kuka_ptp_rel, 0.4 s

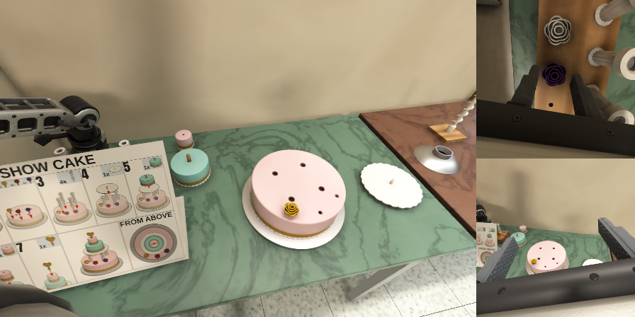R joints 5 57 75 135 -59 87 -7, 259 -308 556, 76 63 -16, 65 -73 22, 110. L joints 76 74 -105 82 -105 70 126, 379 540 88, -10 26 -96, 93 36 0, 43. Torso joints 460. Base. Head 18 46. Camera 116 25 574, 66 21 -72, 31 -95 0

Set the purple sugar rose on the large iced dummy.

L: PTP_REL {A1 -2.04, A2 -1.38, A3 -0.45, A4 -1.88, A5 0.08, A6 -2.42, A7 0.25}
